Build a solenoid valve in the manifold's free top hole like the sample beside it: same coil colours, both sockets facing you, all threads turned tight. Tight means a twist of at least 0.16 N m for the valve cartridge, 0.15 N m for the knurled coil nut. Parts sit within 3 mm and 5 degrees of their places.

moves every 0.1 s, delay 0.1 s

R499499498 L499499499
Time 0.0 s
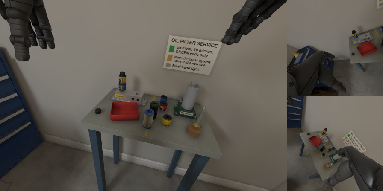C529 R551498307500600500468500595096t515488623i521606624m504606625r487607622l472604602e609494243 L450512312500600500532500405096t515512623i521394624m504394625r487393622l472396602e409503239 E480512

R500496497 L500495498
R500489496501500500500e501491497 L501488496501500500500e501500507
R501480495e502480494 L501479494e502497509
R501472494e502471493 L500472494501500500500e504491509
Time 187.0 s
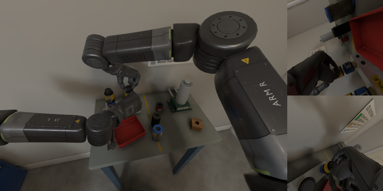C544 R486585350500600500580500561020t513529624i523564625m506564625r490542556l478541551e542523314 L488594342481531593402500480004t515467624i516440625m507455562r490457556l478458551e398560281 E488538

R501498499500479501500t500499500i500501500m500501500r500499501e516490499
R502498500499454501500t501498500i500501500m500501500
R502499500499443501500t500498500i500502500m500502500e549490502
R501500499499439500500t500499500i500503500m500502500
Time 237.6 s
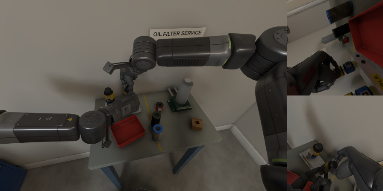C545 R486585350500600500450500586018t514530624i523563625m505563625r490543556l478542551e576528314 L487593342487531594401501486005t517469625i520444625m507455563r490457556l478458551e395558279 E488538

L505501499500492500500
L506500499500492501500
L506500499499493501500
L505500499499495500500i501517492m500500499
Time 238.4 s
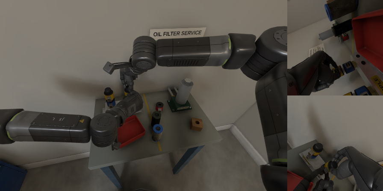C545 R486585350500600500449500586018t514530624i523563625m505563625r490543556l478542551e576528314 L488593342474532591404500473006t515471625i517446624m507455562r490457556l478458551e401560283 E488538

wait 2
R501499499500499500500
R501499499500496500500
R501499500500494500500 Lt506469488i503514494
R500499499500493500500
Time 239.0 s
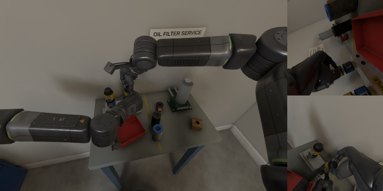C545 R486585350500600500447501585018t514530624i523563625m505563625r490543556l478542551e577529314 L488593342474532591404500473006t515471625i516445623m507455562r490457556l478458551e401560283 E488538

R500499499500493500500
R500499499500493500500
R500499499500493501500
R500499499500493501500m501485493
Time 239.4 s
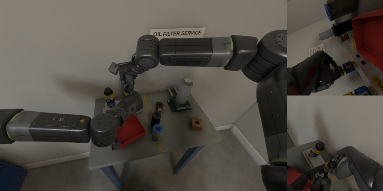C545 R486585350501600500439501579018t516530624i523564625m504563625r490543556l478542551e578530314 L488593342474531591404500473006t516471625i518445624m507455562r490457556l478458551e401560283 E488538

hold
Rt508534485i498481493m501486494
hold
hold
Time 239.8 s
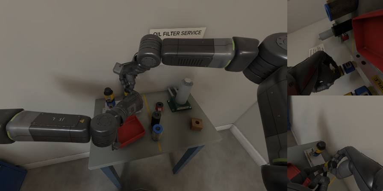C545 R486585350500600500433500575018t518530624i523564625m505563625r490543556l478542551e579531314 L488593342474531591404500473006t516471625i518445624m507455562r490457556l478458551e401560283 E488538

R499499498500498500500
R499499498500495500500
R499499498500493500500t506534485e500500500 Lt506469487i501514494
R499499498500493500500
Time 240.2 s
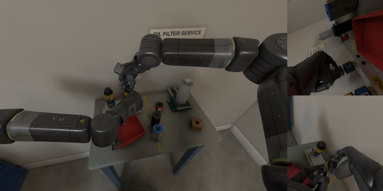C545 R486585350500600500431500573018t518530624i524564625m506563625r490543556l478542551e580532314 L488593342474531591404500473006t516471625i518445624m507455562r490457556l478458551e401560283 E488538

R499499498500493500500
R499499498500493500500
R499499498500493500500
R498499497500493501500t504533485i496480493
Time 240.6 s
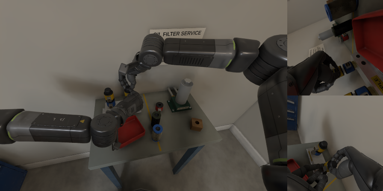C545 R486585350501600500424500566018t519530624i524564625m506562625r490543556l478542551e580532314 L488593342474531591404500473005t516469625i517443624m507455562r490457556l478458551e401561283 E488538

R498499497499493501500
R498499497499493500500
R499499497500495500500
Rt502533486i498480493
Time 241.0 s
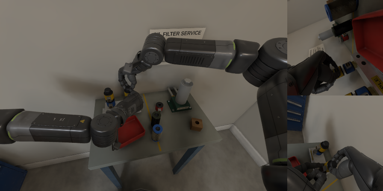C545 R486585350500600500419500558018t519530624i523564625m505562625r490543556l478542551e581534314 L488593342474531591404500473004t516468624i517443624m507455562r490457556l478458551e401561283 E488538

Li503518493
hold
hold
Rt502533485i497480492 Lt505471488i501520492
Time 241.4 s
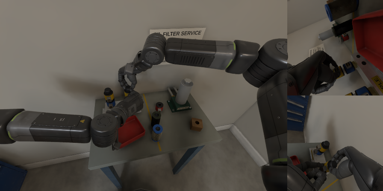C545 R486585350500600500418500557018t518530624i524564625m505562625r490543556l478542551e582534314 L488593342474531591404500473004t517468624i519442625m507455562r490457556l478458551e401560283 E488538

hold
R499499498499501500500
R499499498499504500500 L502500499
R499499498500506500500t502533486
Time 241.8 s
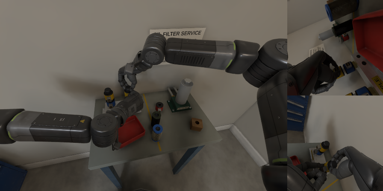C545 R486585350500600500418500558018t517530624i524563625m506562625r490543556l478542551e581534314 L488593342474531591404500473004t517467624i518441625m507455562r490457556l478458551e401561283 E488538

R499499498500508500500 L502500499
R499499498500508500500
R499499498500508499500 L502500499
R499499498500508499500e495493500
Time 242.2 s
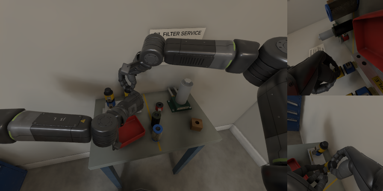C545 R486585350500600500424500565018t515530624i524563625m506563625r490543556l478542551e581533314 L488593342474531591404500473004t517467624i518441625m507455562r490457556l478458551e401561284 E488538

R500499499500508500500 L502500499
R500499499500508500500 L503500499
R500499499500508500500
R500499499500508500500t509534485i496483493
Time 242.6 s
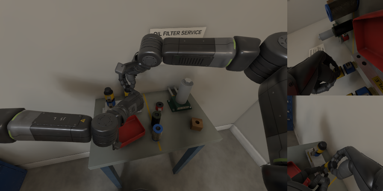C545 R486585350500600500431500572018t512530624i524562625m506564625r490543556l478542551e580531314 L488593342474531591404500473004t517467624i518441625m507455562r490457556l478458551e401560284 E488538

R501499499500508500500
R501499500500506500500
R501499500 L503500499
Rt513534485m500484493
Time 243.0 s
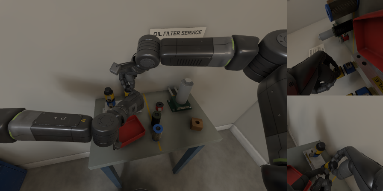C545 R486585350500600500438500578018t510530624i524562625m506564625r490543556l478542551e579530314 L489593342474531591404500473004t517467624i518441625m507455562r490457556l478458551e402560284 E488538

R501499500500501500500
hold
hold
Rt514534485m498484493
hold
hold
R502499500t515535485
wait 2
R502499500500502500500
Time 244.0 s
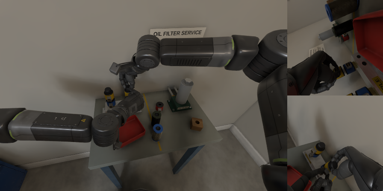C545 R486585350500600500438500579018t511530624i524562625m506564625r490543556l478542551e579530314 L489593342474531591404500473004t517467624i518441625m507455562r490457556l478458551e402560284 E488538

R502499500500503500500t516535485m499483493 L502500499
R502499500500503500500
R502499500500503500500 Lt505473489i502521491
R502499500500504500500 L501500499
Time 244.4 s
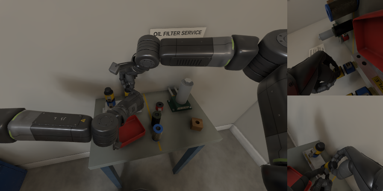C545 R486585350500600500440500580018t512530624i524562625m506564625r490543556l478542551e579530314 L488593342474531591404500473004t517467624i518441625m507455562r490457556l478458551e402560284 E488538

R502499500500504500500t517535484i497482493
R502499500500504500500 L501501498
hold
R501499500500503500500
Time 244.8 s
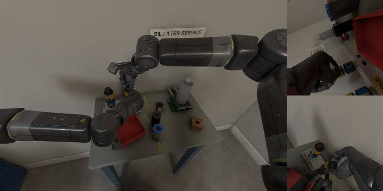C545 R486585350500600500442500582018t513530624i525562625m506564625r490543556l478542551e578529314 L488592342474531592404500473004t518467624i520442625m507455562r490457556l478458551e401560283 E488538

hold
hold
R501499499500500500500 L501501499
R501499499500499500500t517535483i495482492
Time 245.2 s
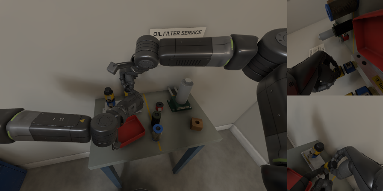C545 R486585350500600500443500582018t513530624i525562625m506564625r490543556l478542551e578529314 L488592342474531592404500473004t518468624i520442625m507455562r490457556l478458551e401560283 E488538

R501499499500498500500 L501501498
R501499500500498500500 L500501498
R501499500500499500500
R501499499500499500500 L500501498t505471488
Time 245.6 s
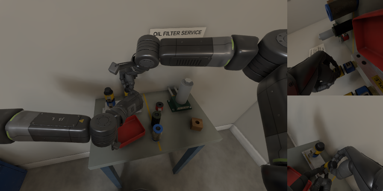C545 R486585350500600500440500580019t516530624i522564625m506563625r490543556l478542551e578530314 L488592342475531592404500473004t518468624i520442625m507455562r490457556l478458551e400560283 E488538

R501499499500498500500t514535484i498481493m500485493e499497499
R500499498500498500500 L500501498
Rt511535484
hold
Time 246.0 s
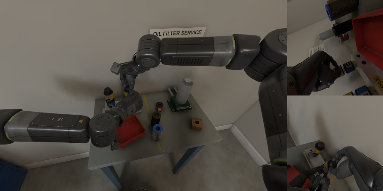C545 R486585350500600500437500578019t519530624i522565625m507563625r490543556l478542551e579529313 L487592342475531592404500473004t518468624i520442625m507455562r490457556l478458551e400560283 E488538

hold
R499499498500499500500t509534485 Lt506472488
R499499498500498500500 Lt505478492i500517493
Lt501492498i499506498
Lt500501500i500499500
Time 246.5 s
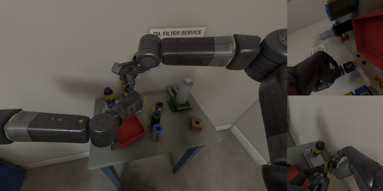C545 R486585350500600500436500576019t519530625i522565625m507563625r490543556l478542551e579529313 L487592342475531592404500473004t518468624i519442625m507455562r490457556l478458551e400560283 E488538

Rt507534485 Lt500501500
Lt501501500i501498500
Lt501501500i501498500
Lt501504499i500494500m500501502r500501501l500501501
